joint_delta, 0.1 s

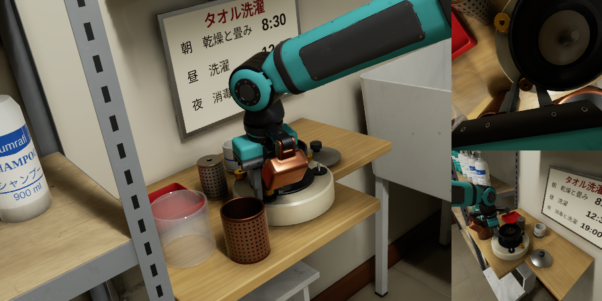R joints -15 2 109 -5 62 -143, 665 139 73, 13 -5 -99, -34 -94 0, 32. Camera 59 667 518, 74 -54 -40, -64 -75 -16

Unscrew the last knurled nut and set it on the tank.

R490510488476528749506
